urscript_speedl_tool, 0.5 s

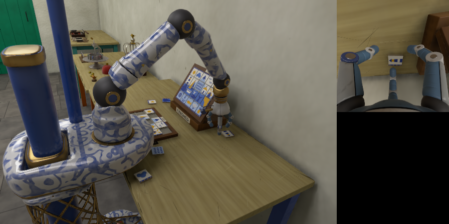R 279 562 926, 13 99 4, 20 -7 98, 72, tips 0 -44 147, 38 22 147, -37 22 146. Base. Camera 626, 2 47 88, 100 -4 0

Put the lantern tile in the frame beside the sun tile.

speedl(in_tool([-0.106, 0.080, 0.041, 0.01, 0.02, 0.02]), a=5)
rq_move(127)
set_thumb([0.000, 0.000, 0.000])
set_index([0.000, 0.000, 0.000])
set_middle([0.000, 0.000, 0.000])
set_base([0.000, 0.000, 0.000])
